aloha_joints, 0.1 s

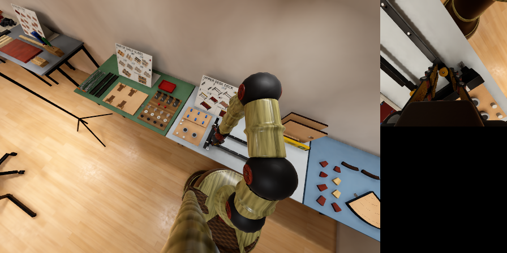R joints -26 29 39 111 125 0 28, 377 167 65, 1 0 -100, -80 60 -1, 33. Torso joints 427. Base. Camera 31 221 1054, 36 18 -92, 44 -90 0
[-0.449, 0.509, 0.686, 1.935, 2.181, -0.003, 0.485, 0.25, 0.427, 0.000, 0.000, 0.000]

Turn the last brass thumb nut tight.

[-0.445, 0.517, 0.670, 1.946, 1.887, 0.001, 0.228, 0.25, 0.427, 0.000, 0.000, 0.000]
